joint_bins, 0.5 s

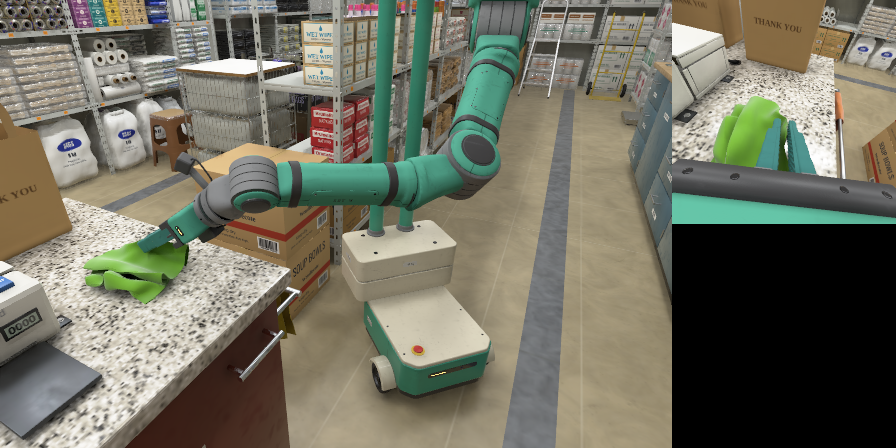R joints 35 59 66 66 91 49 44, 240 -825 906, -48 -70 -53, -82 57 0, 12. Camera 964 -685 1302, -84 26 -48, 30 95 0

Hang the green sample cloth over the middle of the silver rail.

134 155 123 135 118 146 110 10
